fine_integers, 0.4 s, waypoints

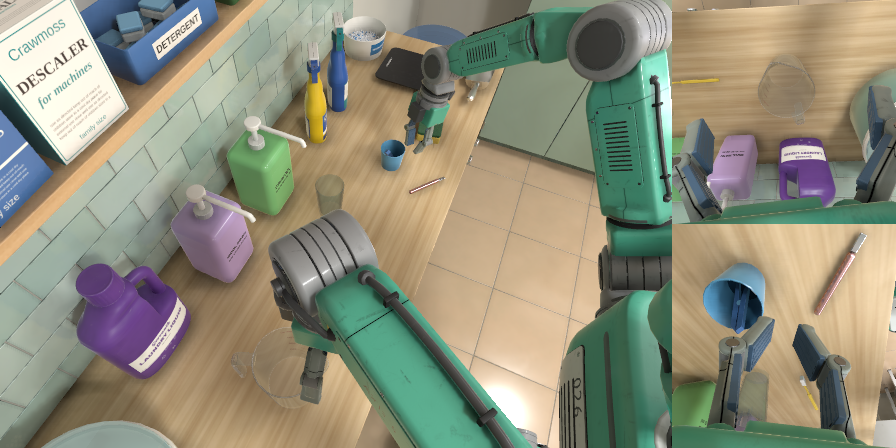R 427 -618 110, 12 14 -98, -76 65 0, 21. L 474 -21 337, 0 0 -100, 0 100 0, 116. Camera 417 146 882, 14 -53 -84, -96 -26 0
42669,-61832,11037,-12428,26974,1137,2064,47363,-2115,33669,5,-31404,-38,11600

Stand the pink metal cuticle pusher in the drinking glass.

40768,-56842,6782,-13066,31629,-2029,3763,47376,-2129,33673,7,-31416,-12,11600
